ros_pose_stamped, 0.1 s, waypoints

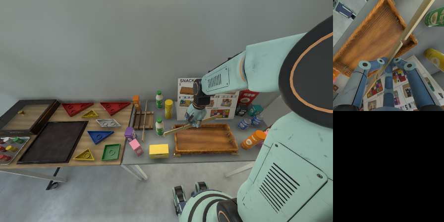R 365 6 956, -1 1 -100, 97 23 -1, 0, tips 0 -10 146, 5 4 146, -5 4 146. Base. Camera 49 200 1490, 62 -9 -78, -14 -99 0
pose: {position: {x: 0.3651, y: 0.0057, z: 0.9560}, orientation: {x: -0.621, y: -0.784, z: 0.002, w: 0.008}}
gripper: {position: 0.0000}
thumb: {thumb_x: 0.0000, thumb_y: -0.0100, thumb_z: 0.1465}
index: {index_x: 0.0052, index_y: 0.0043, index_z: 0.1457}
middle: {middle_x: -0.0055, middle_y: 0.0043, middle_z: 0.1457}
base: {forward: 0.0000, left: 0.0000, turn_left: 0.000}

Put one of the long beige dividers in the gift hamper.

pose: {position: {x: 0.3541, y: -0.0735, z: 0.9210}, orientation: {x: -0.737, y: -0.676, z: 0.007, w: 0.005}}
gripper: {position: 0.0118}
thumb: {thumb_x: 0.0000, thumb_y: 0.0084, thumb_z: 0.1360}
index: {index_x: -0.0149, index_y: -0.0089, index_z: 0.1299}
middle: {middle_x: 0.0147, middle_y: -0.0088, middle_z: 0.1299}
base: {forward: 0.0004, left: 0.0000, turn_left: 0.000}
